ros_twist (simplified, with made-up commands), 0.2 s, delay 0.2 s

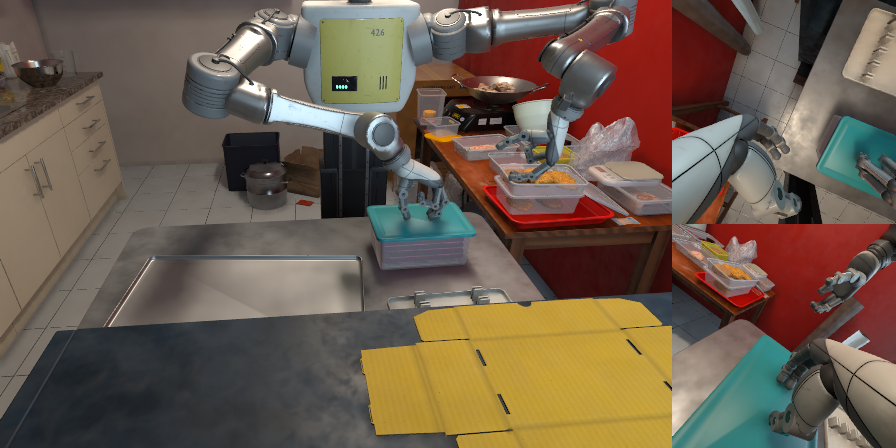R 465 107 106, 0 1 -100, -5 100 1, 39, tips 14 21 133, 26 77 135, 7 76 134, -11 44 68. L 431 311 216, -45 -74 -50, -15 -49 86, 59, tips 12 -13 134, 26 -88 136, 7 -88 135, -11 -44 71. Base. Camera 1420 -132 614, -87 4 -48, 5 100 -1

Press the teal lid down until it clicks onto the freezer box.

right_twist: {linear: {x: 0.004, y: 0.000, z: 0.060}, angular: {x: 0.00, y: 0.00, z: 0.00}}
right_gripper: {position: 0.066}
right_thumb: {thumb_x: -0.005, thumb_y: -0.038, thumb_z: -0.004}
right_index: {index_x: 0.000, index_y: 0.032, index_z: -0.005}
right_middle: {middle_x: 0.000, middle_y: 0.026, middle_z: -0.003}
right_ring: {ring_x: 0.000, ring_y: 0.000, ring_z: 0.005}
left_twist: {linear: {x: 0.002, y: 0.001, z: -0.001}, angular: {x: 0.00, y: 0.00, z: 0.00}}
left_gripper: {position: 0.059}
left_thumb: {thumb_x: 0.000, thumb_y: 0.000, thumb_z: 0.000}
left_index: {index_x: 0.000, index_y: 0.000, index_z: 0.000}
left_middle: {middle_x: 0.000, middle_y: 0.000, middle_z: 0.000}
left_ring: {ring_x: 0.000, ring_y: 0.000, ring_z: 0.000}
cmd_vel: {linear: {x: 0.000, y: 0.000}, angular: {z: 0.00}}
